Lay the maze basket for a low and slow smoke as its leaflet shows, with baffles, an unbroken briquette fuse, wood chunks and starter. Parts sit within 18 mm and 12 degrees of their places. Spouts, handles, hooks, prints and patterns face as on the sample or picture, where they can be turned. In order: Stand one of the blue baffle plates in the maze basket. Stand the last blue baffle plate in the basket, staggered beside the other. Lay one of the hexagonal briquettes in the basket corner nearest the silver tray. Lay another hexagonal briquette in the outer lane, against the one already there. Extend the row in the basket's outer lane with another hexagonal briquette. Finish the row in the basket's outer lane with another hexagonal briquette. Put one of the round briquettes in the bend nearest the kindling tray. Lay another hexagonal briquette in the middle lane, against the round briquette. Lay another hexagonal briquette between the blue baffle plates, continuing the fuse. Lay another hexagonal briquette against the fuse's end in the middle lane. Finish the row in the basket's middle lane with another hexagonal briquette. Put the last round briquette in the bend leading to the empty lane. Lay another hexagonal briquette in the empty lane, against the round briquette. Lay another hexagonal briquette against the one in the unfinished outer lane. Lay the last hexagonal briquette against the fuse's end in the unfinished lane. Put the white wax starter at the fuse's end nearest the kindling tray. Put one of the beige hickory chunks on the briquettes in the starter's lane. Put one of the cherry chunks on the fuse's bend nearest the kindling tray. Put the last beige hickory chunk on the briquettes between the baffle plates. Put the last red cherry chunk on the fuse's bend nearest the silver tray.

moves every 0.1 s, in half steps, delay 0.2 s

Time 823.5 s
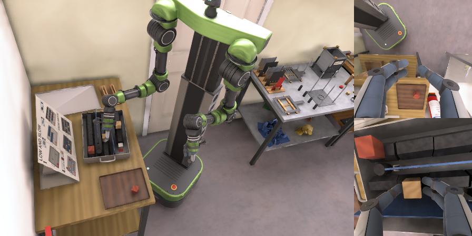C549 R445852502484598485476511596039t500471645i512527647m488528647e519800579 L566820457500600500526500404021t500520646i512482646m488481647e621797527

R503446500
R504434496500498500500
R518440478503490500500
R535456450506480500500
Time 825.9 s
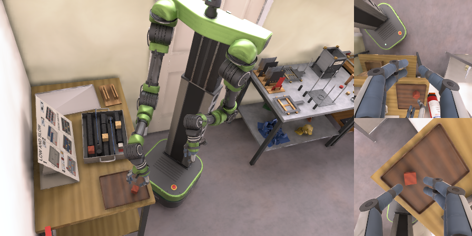C549 R498847428483598487405487530042t500470645i512529647m488529647e505787526 L566820457500600500526500403021t500520646i512482646m488481647e621797527

hold
hold
hold
R498500504
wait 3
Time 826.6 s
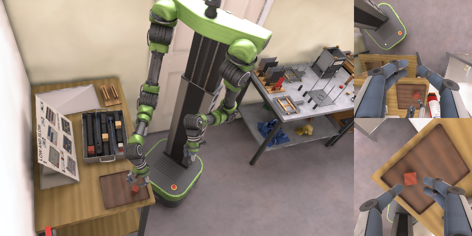C549 R498848428483598486405488530042t500470645i512529647m488529647e505787526 L566820457500600500526500404021t500520646i512482646m488481647e621797527

R500518497t500497500i500503499m500503500
R499538493501498499500
R499554490m500503500
R499560493i500501500
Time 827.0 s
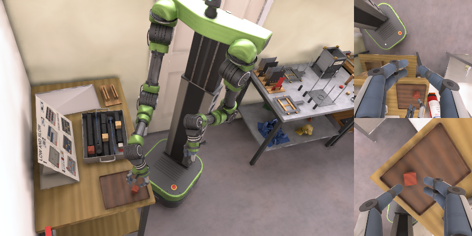C549 R498849428483598487405488530044t500469645i512530647m488530647e504787526 L566820457500600500526500404021t500520646i512482646m488481647e621797527

R499558496
R500552500
R501534501
R500516503
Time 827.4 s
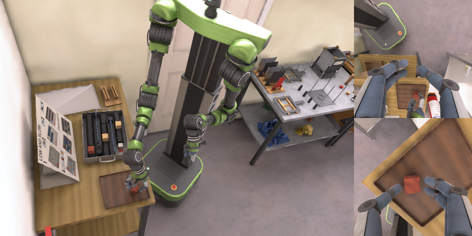C549 R498859426484598487405488529047t500467645i512532646m488532647e504785523 L566820457500600500526500404021t500520646i512482646m488481647e621797527

hold
R500500503
hold
hold
Rt500504500i500495500m500495500
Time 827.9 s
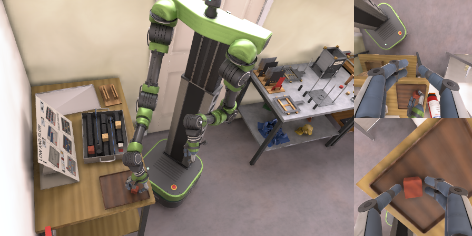C549 R498862426484598487405488529047t500467645i512532646m488532647e504784522 L566820457500600500526500403021t500520646i512482646m488481647e621797527

hold
Rm500495500
Rt500504500i500496500m500495500
Rt500504500i500496500m500495500
Ri500496500m500495500
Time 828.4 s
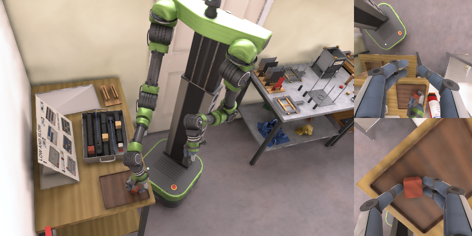C549 R498862426484598487405488529039t500471645i512528646m488527647e504784521 L566820457500600500526500404021t500520646i512482646m488481647e621797527

Rt500504500i500496500m500495500
Rt500499500i500496500m500499500
Rt500501500i500499500m500499500
Rt500505499i500497499m500495499
Rt500511497i500494498m500493498
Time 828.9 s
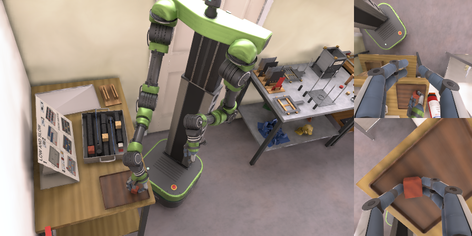C549 R498862426484598487405488529033t500474645i512524647m488523647e504784521 L566820457500600500526500404021t500520646i512482646m488481647e621797527

Rt500511497i500493498m500492497
R500484503t500511497i500492498m500491497
R500460503
R494432511500504500500
R484410529500508500500
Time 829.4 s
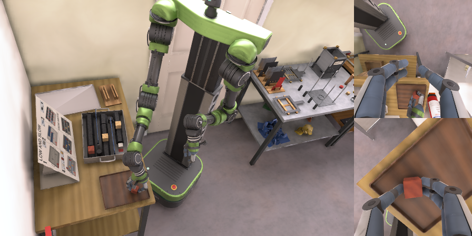C549 R498861426484598487405488529030t500475645i512523646m488522646e504784522 L566820457500600500526500404021t500520646i512482646m488481647e621797527

R470404559500516500500
R452412592500522500500
R441426617500530500500
R430436633500534500500
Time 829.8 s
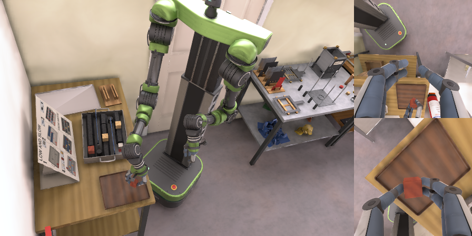C549 R495848431483598488407488534030t500475645i512523646m488522646e504788528 L566820457500600500526500403021t500520646i512482646m488481647e621797527

R427448641500536500500
R426458642501536501500
R426470645501538501500
R424482647501538501500
